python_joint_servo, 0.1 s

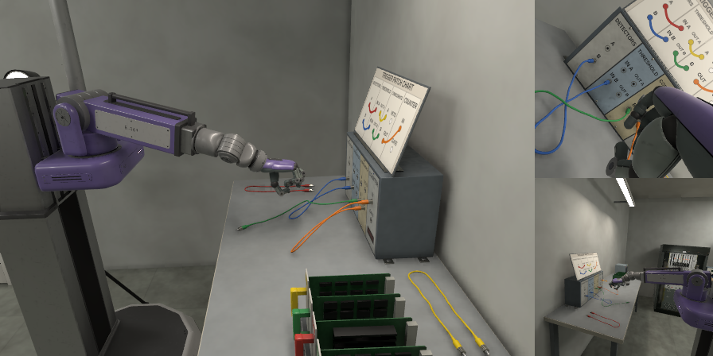R joints 20 79 18 43 -31 -66, 683 -142 120, 38 -10 -92, 90 26 34, 7, tips 17 30 104, 18 66 106, 6 36 86, -8 31 78, -18 32 70. Torso joints 704. Base. Camera 628 -1193 589, -2 93 -37, 100 0 -5
arm.servo_j([0.344, 1.381, 0.018, 0.758, -0.545, -1.146])
arm.gripper.move(0.007)
arm.move_thumb(0.017, 0.030, 0.104)
arm.move_index(0.018, 0.066, 0.106)
arm.move_middle(0.006, 0.036, 0.086)
arm.move_ring(-0.008, 0.031, 0.078)
arm.move_little(-0.018, 0.032, 0.070)
torso.move(0.704)
base.move(0.000, 0.000, 0.000)

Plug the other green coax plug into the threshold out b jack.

arm.servo_j([0.392, 1.401, 0.025, 0.803, -0.774, -1.411])
arm.gripper.move(0.006)
arm.move_thumb(0.017, 0.029, 0.104)
arm.move_index(0.018, 0.066, 0.105)
arm.move_middle(0.006, 0.037, 0.087)
